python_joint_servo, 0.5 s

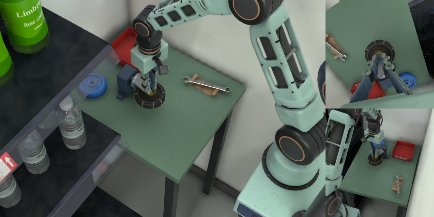R joints 13 32 11 105 -9 45 -166, 512 -43 125, 0 -1 -100, 20 98 -1, 11. Torso joints 418. Camera 5 673 1287, 30 -47 -83, -83 -56 2
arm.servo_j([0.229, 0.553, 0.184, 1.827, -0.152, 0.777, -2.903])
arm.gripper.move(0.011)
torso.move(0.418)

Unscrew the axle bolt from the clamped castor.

arm.servo_j([0.361, 0.575, 0.354, 1.821, -0.272, 0.798, -3.016])
arm.gripper.move(0.007)
torso.move(0.419)
